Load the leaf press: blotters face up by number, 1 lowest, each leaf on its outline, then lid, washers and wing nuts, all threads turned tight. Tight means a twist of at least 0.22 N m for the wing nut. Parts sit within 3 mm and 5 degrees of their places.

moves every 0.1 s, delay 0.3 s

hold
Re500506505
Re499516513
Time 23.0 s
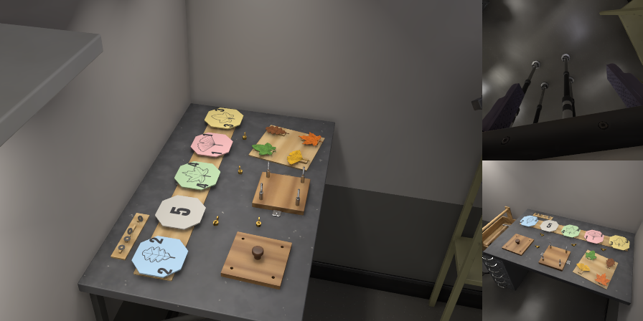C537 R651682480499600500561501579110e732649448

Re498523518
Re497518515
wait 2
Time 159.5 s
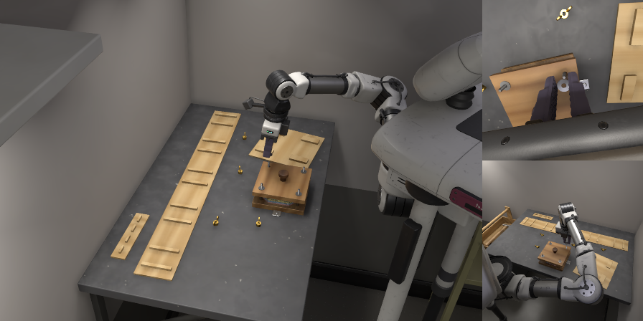C537 R524723552488599503522500598016e614687580

R500511500
R500509500
R500509500
R500510500
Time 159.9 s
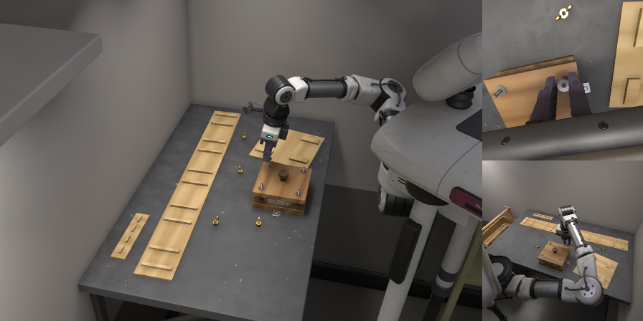C537 R524728552488599503522500598016e614689580

R500510500
R500508500
R500505500500500500510
hold
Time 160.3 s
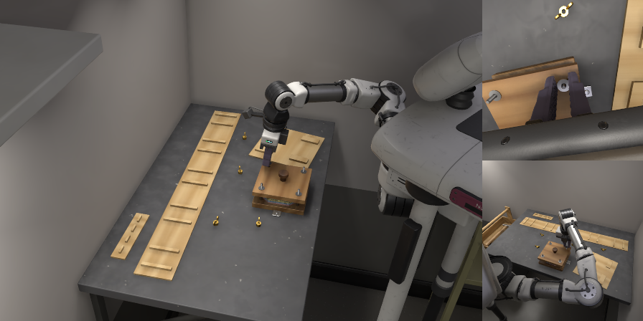C537 R524731552488599503522500598016e614692581

hold
hold
hold
hold
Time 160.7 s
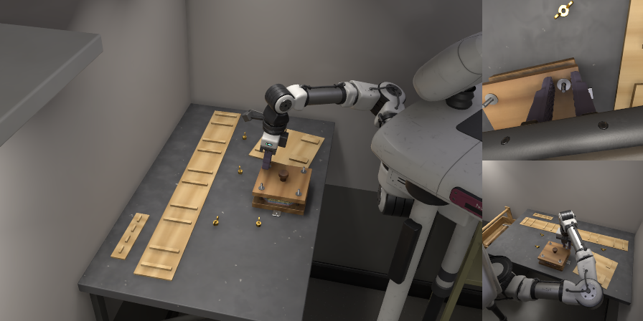C537 R524734552488599503522500598026e614693581

R500492500e501494499
R499485500500502500500e499490498
R496484502500508499500e495486497
R491488505499515498500e490485497
R486492507499523498500e485483496
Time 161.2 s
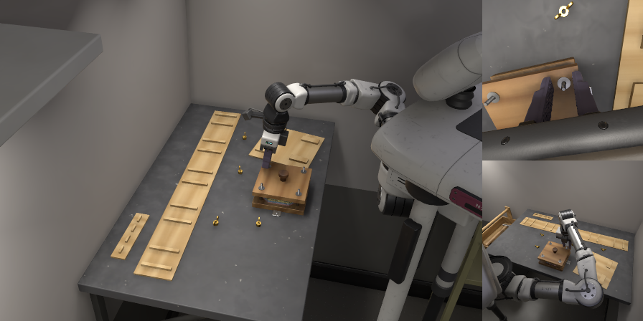C537 R524732552488599503522500598026e614692581

R483498508499529498500e481485496
R482505509498532497500e480488496
R481511509497533497500
R481515509498533498500
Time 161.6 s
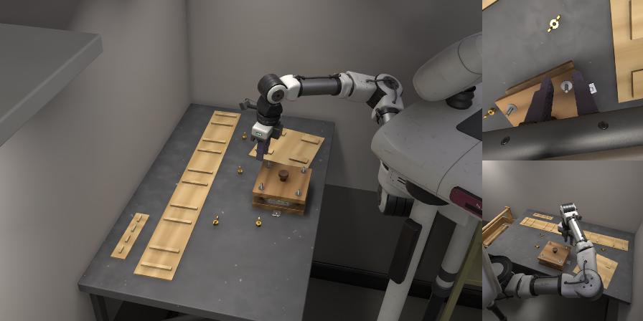C537 R520727554491600504542500591026e610686579

R481516509498532499500
R482515508497530499500
R483515507497528499500e485500498
R487511505498521499500
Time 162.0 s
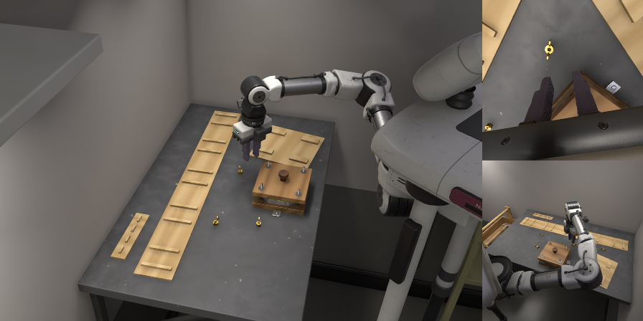C537 R511732558498600504583500556026e601682578

R492507504499514500500
R496503502
R499501501500502500500
hold
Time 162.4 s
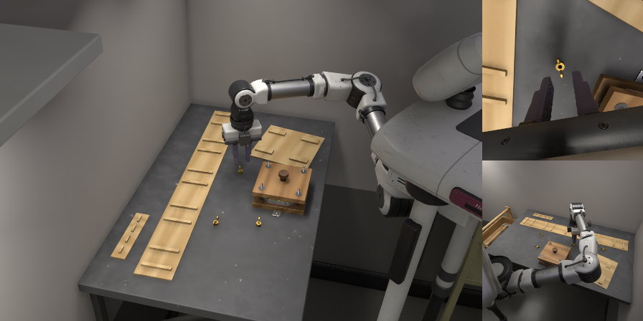C537 R505737561501600500597499525026e594683578

hold
R500508500500499500500
R500516501500498500500
R500521501500498500500
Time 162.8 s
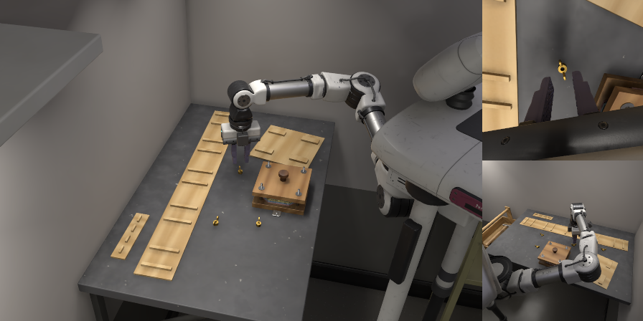C537 R504738561500600500598500519026e593683578

R500520501
R500518500500499501500
R500513500
R500507500
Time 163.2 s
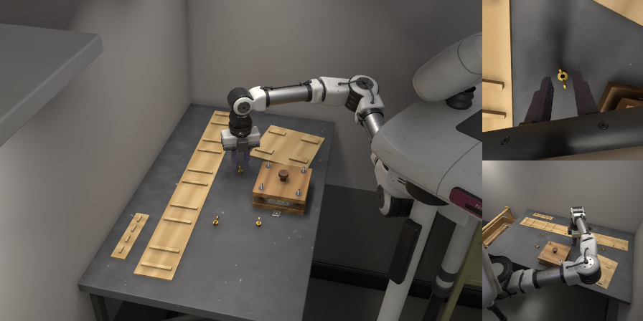C537 R505745561500600500598500521026e593686579

hold
R500501500500500500474
Re500496499
hold
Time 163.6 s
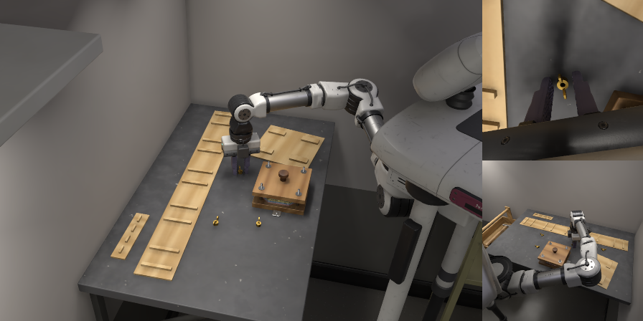C537 R505749561500600500598500522026e594690579

hold
hold
hold
R500499500
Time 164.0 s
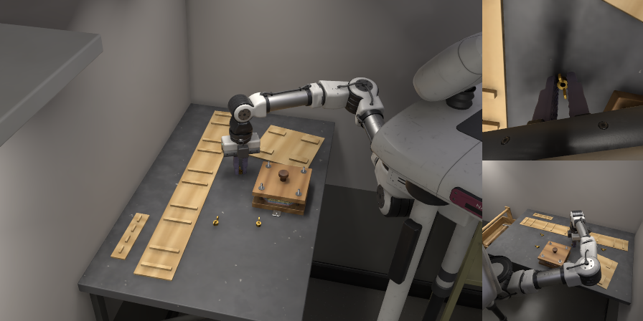C537 R505749561500600500598500522013e594688579

R500491500
R501480500
R502465500
R503455499500499500500e502477493
R506454496500497500500
R511460494500496499500
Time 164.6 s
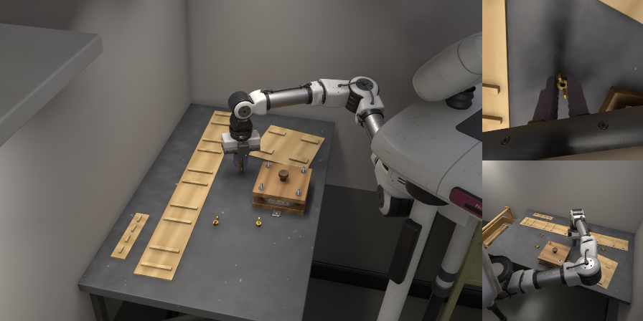C537 R505745561500600500598500522013e594687579

R518476492500494499500
R524490488500492500500
R531498485500489500500
R536500483500487499500e530501502
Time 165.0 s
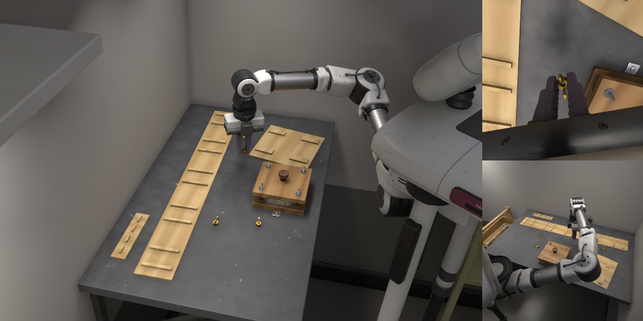C537 R507729560499600500597501524013e596678576

R530501486500489499500e524499500
R520500490500493500500
R510500495499496500500
R504500498
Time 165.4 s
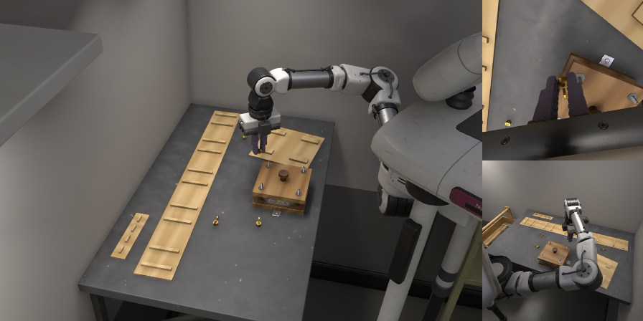C537 R520724554500600500592500540013e607678577

hold
hold
hold
R500502500
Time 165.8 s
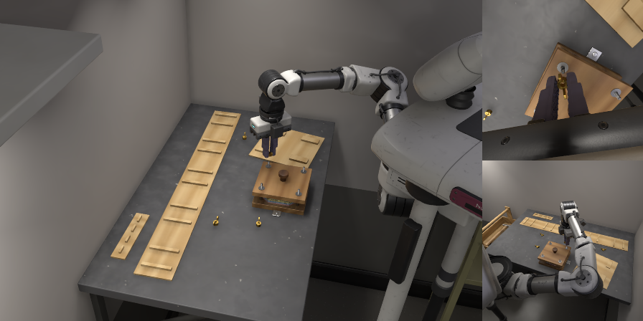C537 R526724551500600500589500546013e612679577

R500504500
R500505501
R500506501
R500506501
R500506501
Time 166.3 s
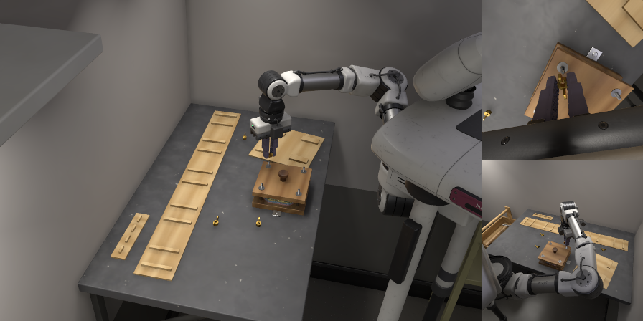C537 R526725551500600500589500546013e612679577

R500505500
R500505500
R500506500
R500506500
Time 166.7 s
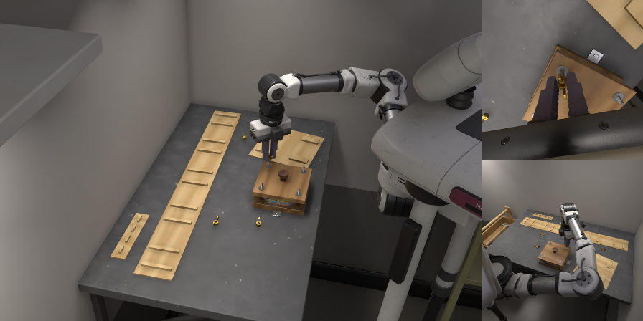C537 R526728551500600500589500546013e612680578

R500504500
R500503500
R500502500
R500502500
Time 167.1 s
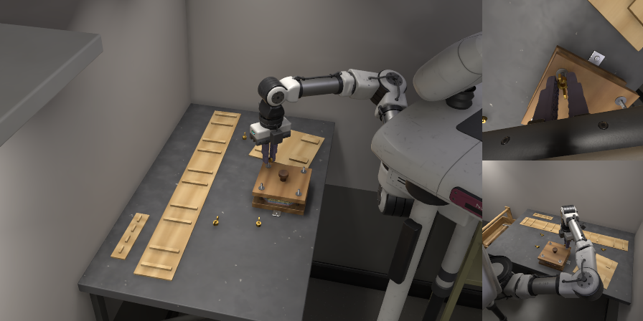C537 R526730551500600500589500546013e612682578

R500502500
R500504500
R500505500
R500505500
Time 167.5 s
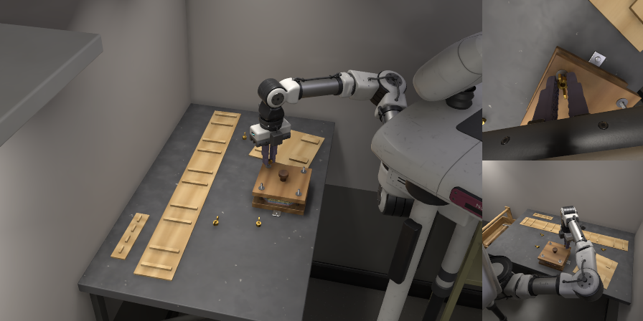C537 R526731551500600500589500546013e612682578

R500505500
R500505500
hold
hold
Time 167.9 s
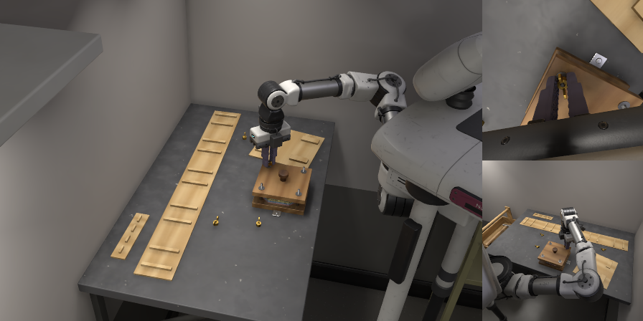C537 R526733551500600500589500546013e612683579

R500503500500518499500e501491497
R500503500500537500500
R500503500500549500500e501495498
R500503500500554500500
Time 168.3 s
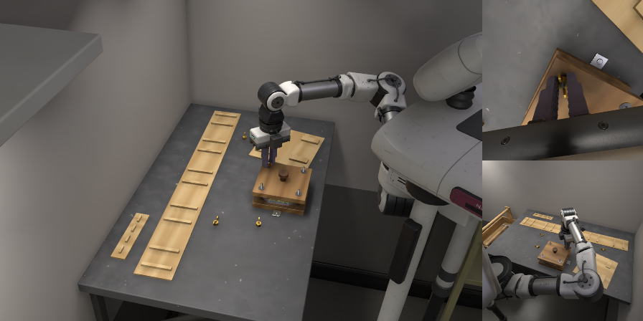C537 R526733551500600500590500544013e612684579

R500503500500556500500e499503501
R500503500500552500515
R499503500500533500500e500500500
hold
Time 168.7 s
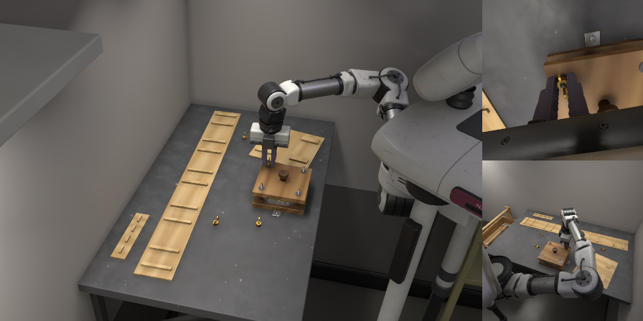C537 R526734551500600500596500473013e613679577

hold
R500502500500501500500
hold
R499498499500499500500
